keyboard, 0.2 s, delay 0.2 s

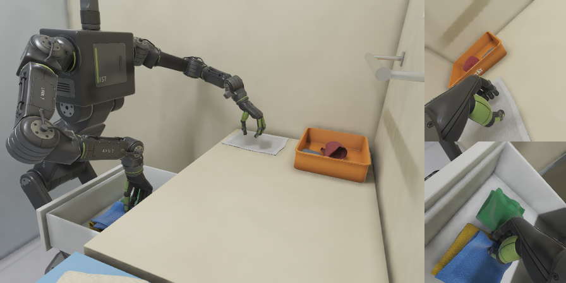R -249 580 897, -18 88 -43, 35 47 81, 8, tips 15 32 125, 21 55 126, 3 55 127, -13 53 122, -29 54 110. L 188 402 1246, 0 100 0, -90 0 43, 35, tips 15 -22 124, 21 -72 125, 4 -72 125, -12 -73 122, -28 -74 109. Base. Camera 1293, 2 34 94, 100 -5 0

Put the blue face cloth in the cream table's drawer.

R> d1 r1 w2 z23 middle 0 1 -1 ring 0 3 0 L> x1
